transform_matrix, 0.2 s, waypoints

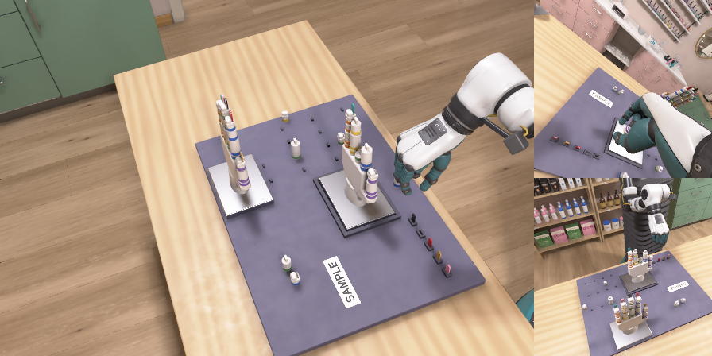R 547 -321 1030, 3 -2 -100, 97 -24 4, 6, tips 15 32 124, 15 62 126, 6 43 74, -10 40 66, -22 39 59. Base. Camera 1010 107 1783, -25 -60 -76, -87 49 -9
matrix: 0.240 0.970 0.034 0.547 0.971 -0.239 -0.022 -0.321 -0.013 0.039 -0.999 1.030; gripper: 0.006; thumb: 0.015 0.032 0.124; index: 0.015 0.062 0.126; middle: 0.006 0.043 0.074; ring: -0.010 0.040 0.066; little: -0.022 0.039 0.059
base: 0.000 0.000 0.000

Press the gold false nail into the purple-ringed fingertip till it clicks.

matrix: 0.211 0.977 0.025 0.536 0.977 -0.211 -0.013 -0.285 -0.008 0.027 -1.000 0.990; little: -0.021 0.039 0.059
